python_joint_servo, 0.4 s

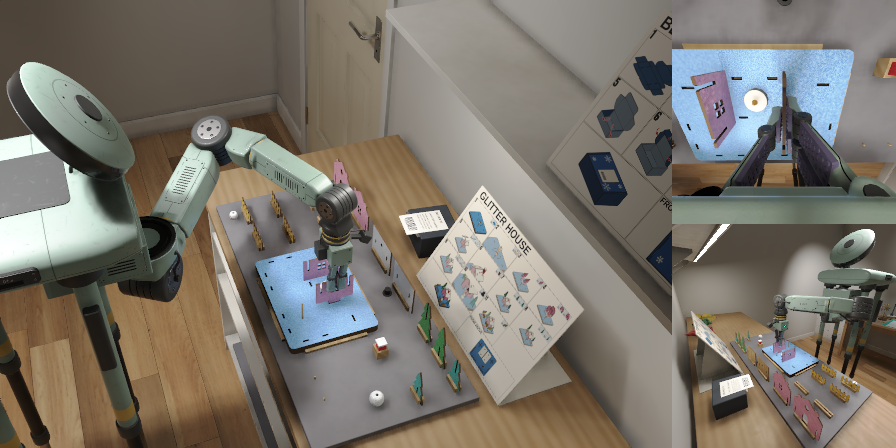R joints -56 108 82 119 70 88 -63, 633 -48 107, 0 -1 -100, -1 -100 1, 3. Torso joints 618. Base. Camera 173 -1180 1405, 28 69 -67, 93 -36 2
arm.servo_j([-0.977, 1.881, 1.428, 2.077, 1.226, 1.535, -1.106])
arm.gripper.move(0.003)
torso.move(0.618)
base.move(0.000, 0.000, 0.000)

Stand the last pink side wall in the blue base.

arm.servo_j([-0.975, 1.878, 1.435, 2.079, 1.232, 1.530, -1.107])
arm.gripper.move(0.000)
